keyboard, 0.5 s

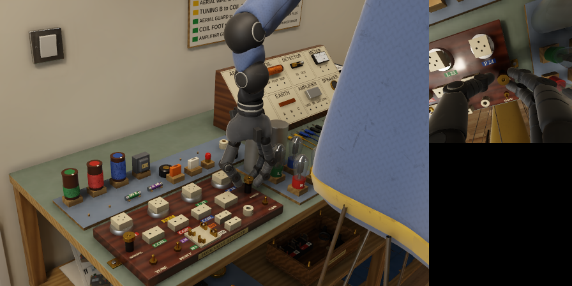R 104 603 1027, 3 100 1, 92 -3 39, 24, tips 0 -24 177, 15 23 178, -15 22 178. Base. Camera 670, 2 44 90, 100 -4 0

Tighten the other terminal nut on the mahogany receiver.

> d3 s3 k2 q52 x1
